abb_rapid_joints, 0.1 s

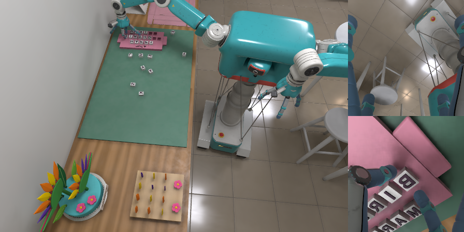R joints 76 131 -144 50 -26 68 -102, -67 -832 45, 0 0 -100, -98 -17 0, 33, tips 0 -23 123, 92 0 112, 0 23 123, -91 0 113. L joints 124 38 -78 83 -58 97 -16, 417 34 271, 0 0 -100, 0 -100 0, 126, tips 0 73 123, 73 0 123, 0 -73 123, -73 0 123. Torso joints 336. Base. Camera 998 -276 983, -50 -10 -86, -23 97 2
T_ROB_R: MoveAbsJ [75.7,130.6,-143.7,50.1,-25.8,67.8,-101.6], vmax, fine, tool0;
T_ROB_R: g_MoveTo 32.9;
T_ROB_R: Set_thumb [0.0,-23.3,123.5];
T_ROB_R: Set_index [92.0,0.0,112.2];
T_ROB_R: Set_middle [0.0,23.0,123.3];
T_ROB_R: Set_ring [-91.2,0.0,113.0];
T_ROB_L: MoveAbsJ [123.8,37.7,-77.9,83.2,-57.6,97.4,-15.7], vmax, fine, tool0;
T_ROB_L: g_MoveTo 126.1;
T_ROB_L: Set_thumb [0.0,72.7,123.1];
T_ROB_L: Set_index [72.8,0.0,123.1];
T_ROB_L: Set_middle [0.0,-72.8,123.1];
T_ROB_L: Set_ring [-72.8,0.0,123.1];
Set_torso [336.4];
Set_base [0.0,0.0,0.0];

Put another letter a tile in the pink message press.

T_ROB_R: MoveAbsJ [66.3,132.6,-132.4,55.6,-27.9,67.9,-98.1], vmax, fine, tool0;
T_ROB_R: g_MoveTo 34.8;
T_ROB_R: Set_thumb [0.0,-24.0,123.5];
T_ROB_R: Set_index [95.3,0.0,109.0];
T_ROB_R: Set_middle [0.0,24.3,123.2];
T_ROB_R: Set_ring [-95.3,0.0,109.4];
